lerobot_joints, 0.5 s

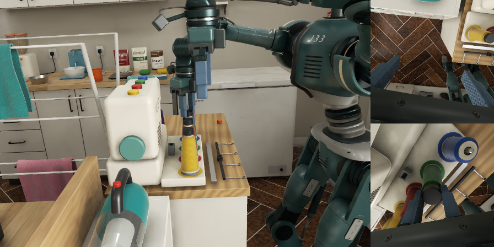R joints 104 18 -104 84 -75 82 111, 496 -51 161, 1 0 -100, -74 -67 0, 30. L joints 133 43 -121 78 -61 97 -167, 501 306 328, 0 0 -100, -26 -97 0, 110. Torso joints 439. Base. Camera 619 960 480, -10 -94 -33, -99 13 -5
{"right_j1.pos": 104.5, "right_j2.pos": 18.0, "right_j3.pos": -104.2, "right_j4.pos": 83.6, "right_j5.pos": -75.5, "right_j6.pos": 82.3, "right_j7.pos": 110.6, "right_grip.pos": 28, "left_j1.pos": 132.9, "left_j2.pos": 43.1, "left_j3.pos": -121.2, "left_j4.pos": 77.5, "left_j5.pos": -61.1, "left_j6.pos": 97.4, "left_j7.pos": -167.4, "left_grip.pos": 100, "t1.pos": 438.8, "forward.pos": 0.0, "left.pos": 0.0, "turn_left.pos": 0.0}

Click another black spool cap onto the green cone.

{"right_j1.pos": 104.7, "right_j2.pos": 17.7, "right_j3.pos": -104.0, "right_j4.pos": 83.2, "right_j5.pos": -75.0, "right_j6.pos": 83.0, "right_j7.pos": 110.4, "right_grip.pos": 46, "left_j1.pos": 132.9, "left_j2.pos": 43.0, "left_j3.pos": -121.2, "left_j4.pos": 77.5, "left_j5.pos": -61.0, "left_j6.pos": 97.4, "left_j7.pos": -167.4, "left_grip.pos": 100, "t1.pos": 439.3, "forward.pos": -0.1, "left.pos": -0.1, "turn_left.pos": 0.0}
